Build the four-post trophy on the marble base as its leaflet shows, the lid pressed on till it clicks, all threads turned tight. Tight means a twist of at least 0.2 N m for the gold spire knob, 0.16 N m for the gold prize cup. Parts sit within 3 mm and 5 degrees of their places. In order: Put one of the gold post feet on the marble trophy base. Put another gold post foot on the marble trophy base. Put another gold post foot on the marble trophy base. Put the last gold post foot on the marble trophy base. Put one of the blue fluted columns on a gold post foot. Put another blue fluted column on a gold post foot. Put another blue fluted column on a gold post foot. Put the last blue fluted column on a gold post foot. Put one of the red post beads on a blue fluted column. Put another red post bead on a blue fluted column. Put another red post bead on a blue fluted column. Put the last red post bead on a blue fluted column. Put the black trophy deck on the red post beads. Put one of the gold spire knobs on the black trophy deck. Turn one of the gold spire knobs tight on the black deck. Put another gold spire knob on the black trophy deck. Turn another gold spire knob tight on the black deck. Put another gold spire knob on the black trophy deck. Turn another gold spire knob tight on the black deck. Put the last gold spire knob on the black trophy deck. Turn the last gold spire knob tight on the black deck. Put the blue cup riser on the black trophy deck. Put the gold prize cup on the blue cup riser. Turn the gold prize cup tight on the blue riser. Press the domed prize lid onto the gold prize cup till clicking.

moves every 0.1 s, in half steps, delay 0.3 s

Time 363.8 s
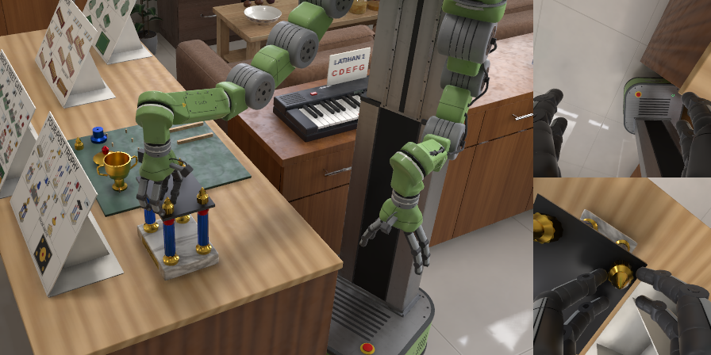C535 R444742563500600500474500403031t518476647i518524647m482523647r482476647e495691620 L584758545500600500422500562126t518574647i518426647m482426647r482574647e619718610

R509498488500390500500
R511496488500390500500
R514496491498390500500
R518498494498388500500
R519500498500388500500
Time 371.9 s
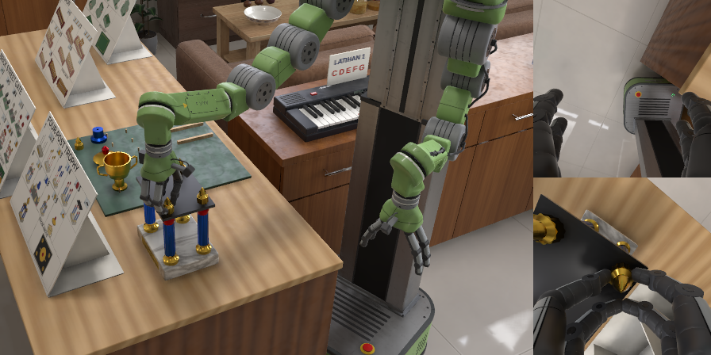C535 R445743564500600500454500411019t518482645i518517645m482505641r482495641e495692621 L584759545500600500422500562126t518574647i518426647m482426647r482574647e619718610

R504496509500550500500i501467482
R504496509500540500500
R503496507500526500500
R503496505500520500500
R503496505500518500500
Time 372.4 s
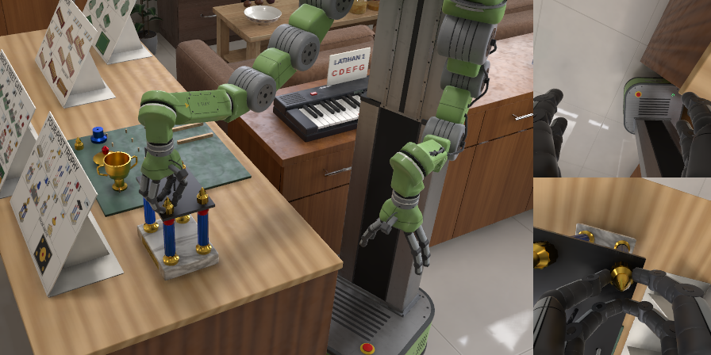C535 R446743565500600500425500434019t517482645i518517645m482505641r482495641e496694622 L584758545500600500422500562126t518574647i518426647m482426647r482574647e619718610

R503496505498518500500
R503496505498518500500
R503496505500514500500
hold
hold
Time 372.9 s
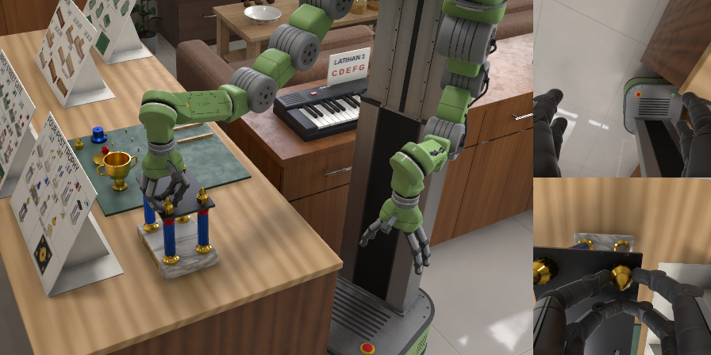C535 R446743566500600500415500448019t517482645i518517645m482505641r482495641e497695622 L584758545500600500422500562126t518574647i518426647m482426647r482574647e619718610

Rt501514494i500479491m500488494r500512494
Rt500502499i500496499m500498499r500502499
Rt500499500i500501500m500501500r500499500
Rt500499500i500501500m500501500r500499500
Rt500499500i500501500m500501500r500499500
Rt500498500i500502500m500502500r500498500
Rt501492500i500507500m500513502r500487502
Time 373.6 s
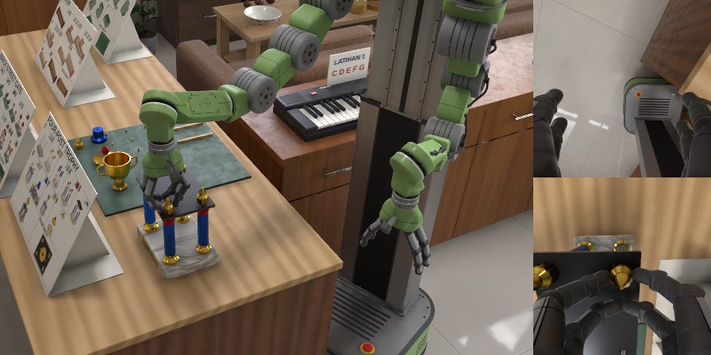C535 R446742566500600500413500451024t517480646i518520646m482507642r482493642e497695622 L584758545500600500422500562126t518574647i518426647m482426647r482574647e619718610

Rt501492500i500509500m500516503r500484503
Rt501495501i500506501m500516504r500485504
Rt501499501m500510503r500490503
Rm500506502r500494502
hold
hold
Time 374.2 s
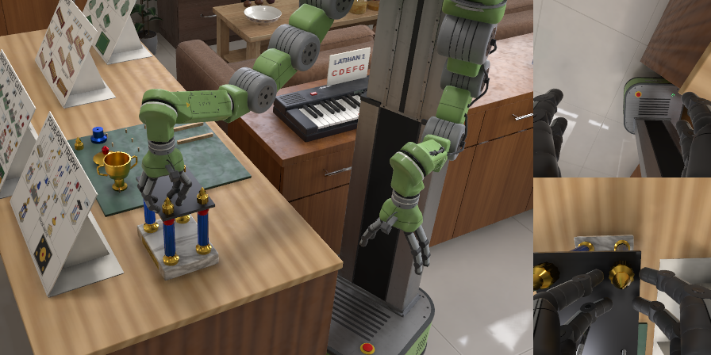C535 R446742566500600500412500452041t518472646i518528646m482523645r482477645e497695622 L584758545500600500422500562126t518574647i518426647m482426647r482574647e619718610

R501470504500498502500m500501500r500499500
R496442509499496504500t500503500i500497500m500498500r500503500
R471442534501490506500t500505500i500494500m500496500r500505500
R448458564504484509500t500505500
R437474578504482511500t500503499i500495499m500496499r500504499
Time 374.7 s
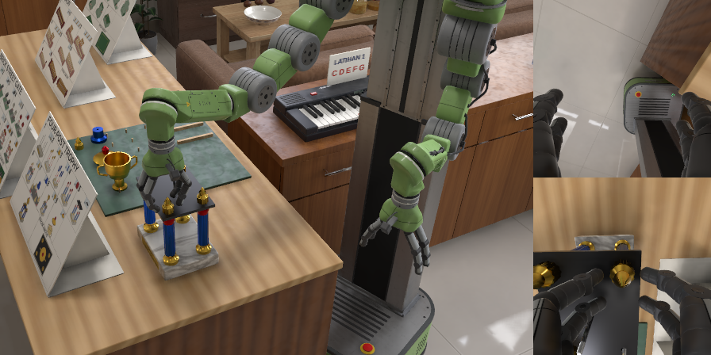C535 R446738566499600500413499451040t518472647i518528647m482527646r482473646e496694622 L584758545500600500422500562126t518574647i518426647m482426647r482574647e619718610

R429482582504482511500t500511496i500484494m500484495r500516495
R429486582504482509500t500502500i500496499m500498500r500503500
R431486583504482509500t500507498i500489497m500491497r500510497
R433486583504482511500t500495502i500508503m500507503r500492503
R435486583504484511500r500493502
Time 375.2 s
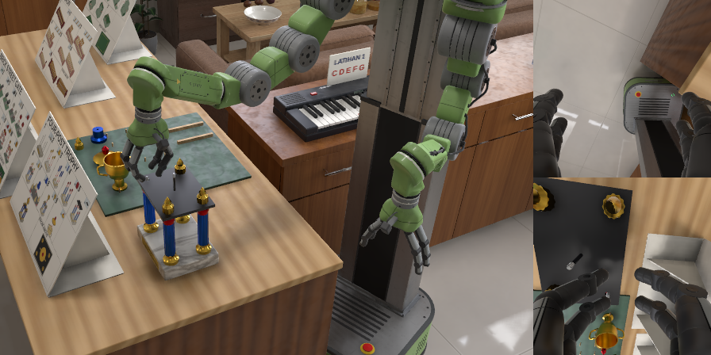C535 R430729584490600501422493438017t518482645i518516644m482516644r482484644e490694632 L584758545500600500422500562126t518574647i518426647m482426647r482574647e619718610

R437486584506484512500
R437484586506484512500
R437484586506482512500
R439484586506482512500
R441486587507484512500
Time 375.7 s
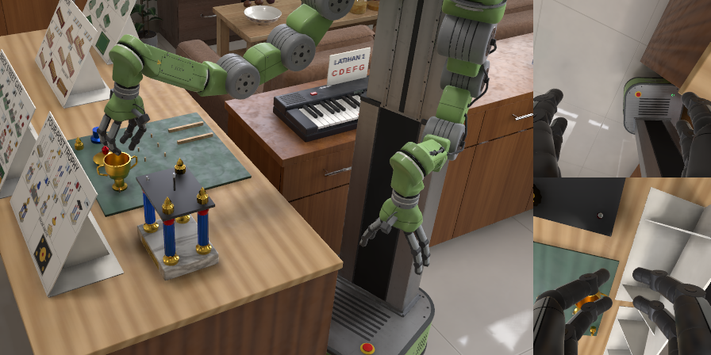C535 R411726607481598502434488426027t518479646i518521646m482521647r482479647e484694642 L584758545500600500422500562126t518574647i518426647m482426647r482574647e619718610

R443486587507484512500
R446486590508482510500
R446486590508482510500
R448486591507484512500
R450486593507484512500
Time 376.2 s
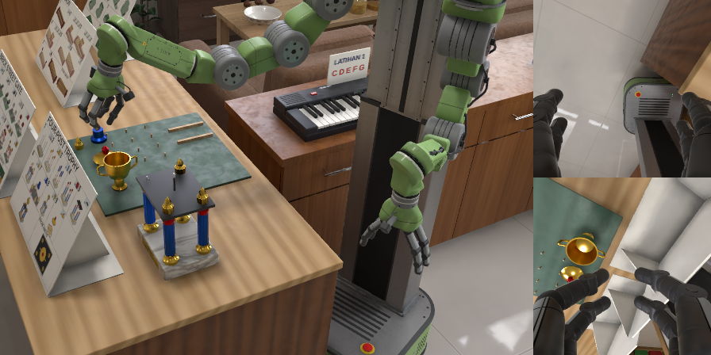C535 R393723631471596503448487415027t518479646i518522647m482522647r482478647e478693653 L583758545500600500422500562126t518574647i518426647m482426647r482574647e619718610

R450486593507484512500
R452488593507484512500
R452488593509482512500
R453488594510482511500
R455488594510484511500
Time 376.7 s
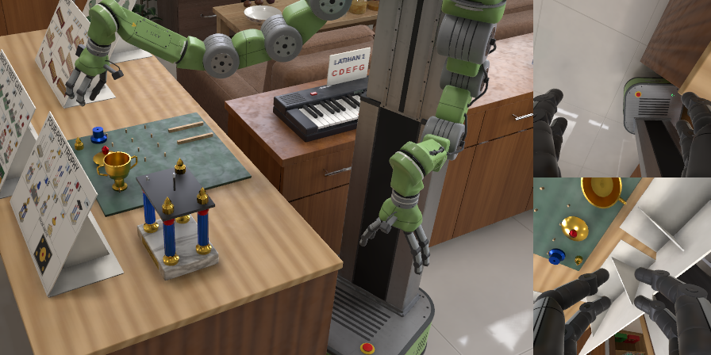C535 R378720656461592505464489407028t518479646i518522647m482522647r482478647e472690666 L583758546500600500422500562126t518574647i518426647m482426647r482574647e619718610

R455488594509486512500
R455490594509484512500
R458490591509484512500
R468490577508488510500
R477492554506492508500
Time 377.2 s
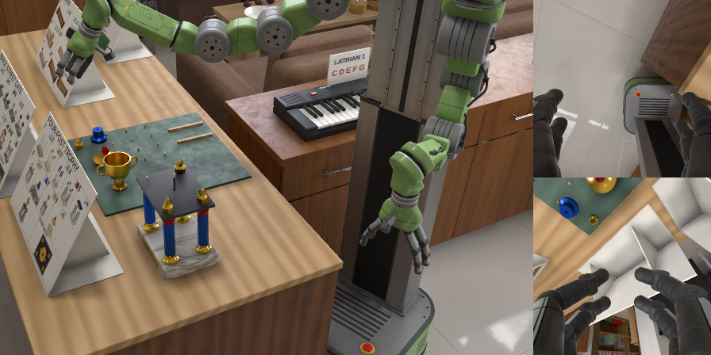C535 R363717683452587506480495402028t518479646i518522647m482522647r482478647e467684678 L583758546500600500422500562126t518574647i518426647m482426647r482574647e619718610

R489494528
hold
hold
hold
hold
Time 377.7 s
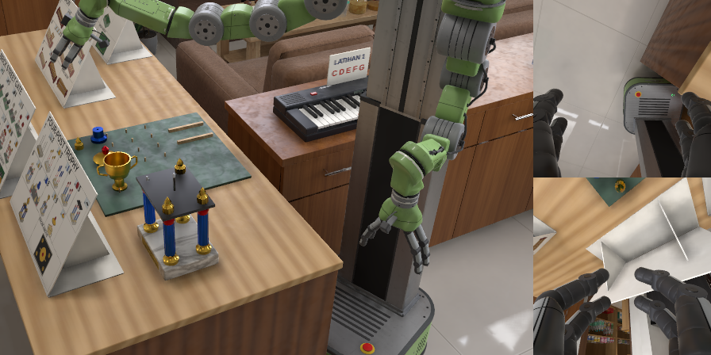C535 R356716698446584506489500401028t518478646i518522647m482522647r482478647e465678685 L583758546500600500422500562126t518574647i518426647m482426647r482574647e619718610

hold
R504498499
hold
hold
hold
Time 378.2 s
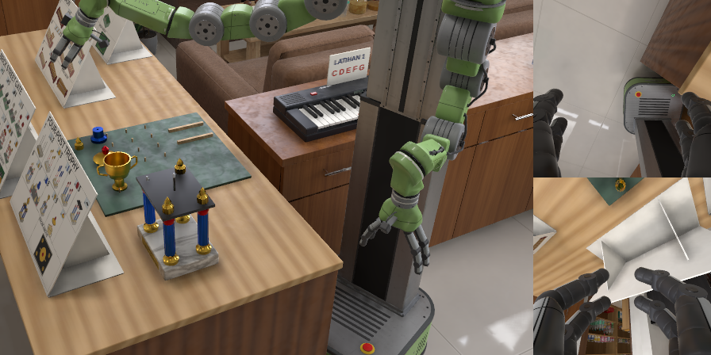C535 R356716698446584506488500401028t518478646i518522647m482522647r482478647e465679685 L583758546500600500422500562126t518574647i518426647m482426647r482574647e619718610

R504500499 L502502500
R504506499 L502508500
R504516501e500514500 L502520500e500518500
R504528501e498528500 L504530501e500532500
R504538501e498538500 L504538499e500540500
R502544499e500540500 L502546499e500544500
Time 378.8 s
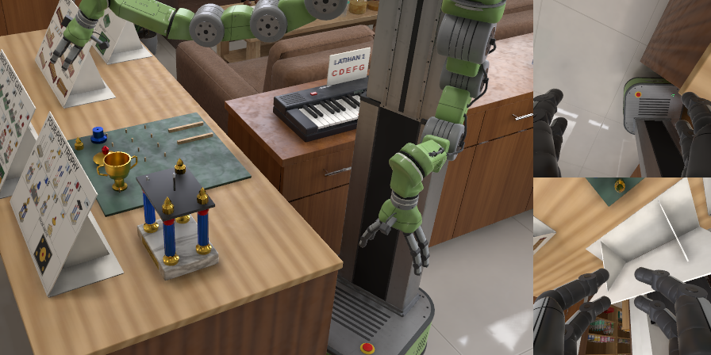C535 R356718697446584506488500401028t518478646i518522647m482522647r482478647e465680684 L583761546500600500422500562126t518574647i518426647m482426647r482574647e619720610

R502546499e500540500 L502548500e500544500
R504544501e500540500 L502546500e500542500
R504536501e500538500 L502540500e500540500
R504534501e498538500 L504538501e500540500
R504536501e498540500 L504540501e500540500
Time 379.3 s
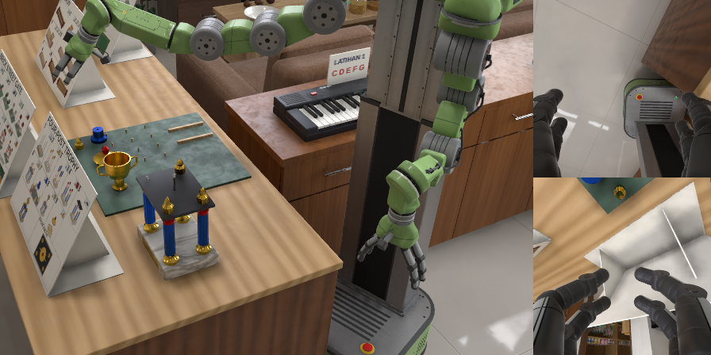C535 R356731697446584506488500401028t518478646i518522647m482522647r482478647e465692684 L583773545500600500422500562126t518574647i518426647m482426647r482574647e619732610

R504540501e498540500 L502540500e499542498
R502540500e500540500 L502542500e499542498
R502540499e498540500 L502542500e500542500
R504540499e500542500 L502542500e500542500
R504536501e500540500 L502538500e499540498
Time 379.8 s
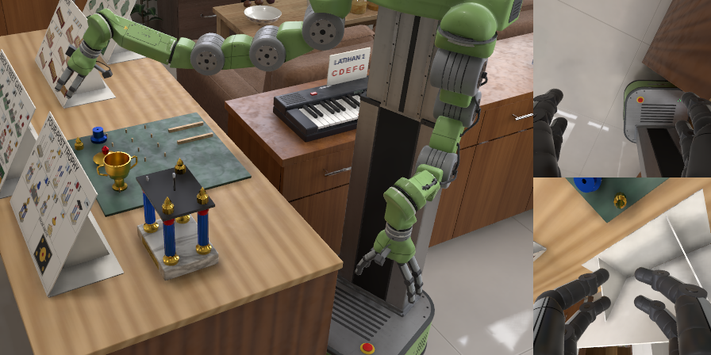C535 R356742697446584506488500401028t518478646i518522647m482522647r482478647e465703684 L583785546500600500422500562126t518574647i518426647m482426647r482574647e619743610

R504536501e498538500 L502538500e499540498
R504536501e498538500 L502540500e500540500
R504536501e498538500 L502540500e500540500
R502536500e498538500 L502540500e500540500
R502538500e498540500 L502542499e499542498
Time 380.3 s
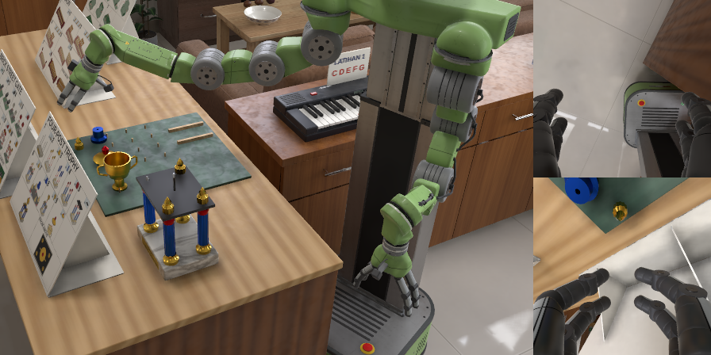C535 R356753697446584506488500401028t518478646i518522647m482522647r482478647e465715684 L583796546500600500422500562126t518574647i518426647m482426647r482574647e619754610

R504540501e500542500 L504542499e499544498
R504540501e500540500 L504540501e500542500
R502534499e498536500 L502536500e500538500
R502526499e498534500 L502528500e499534498
R502512500e498522500 L502516500e499522498
